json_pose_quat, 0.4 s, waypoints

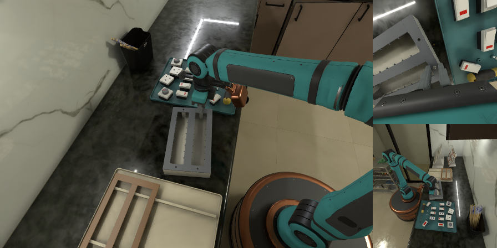R 501 -355 64, 0 0 -100, -27 -96 0, 18. Base. Camera 513 157 692, 6 -57 -82, -100 -6 -3
{"arm": {"position": [0.501, -0.355, 0.064], "rotation": [0.001, -0.991, 0.135, -0.001], "gripper": 0.018}, "base": [0.000, 0.000, 0.000]}

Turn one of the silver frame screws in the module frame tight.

{"arm": {"position": [0.501, -0.354, 0.063], "rotation": [-0.001, -0.932, -0.362, 0.000]}}
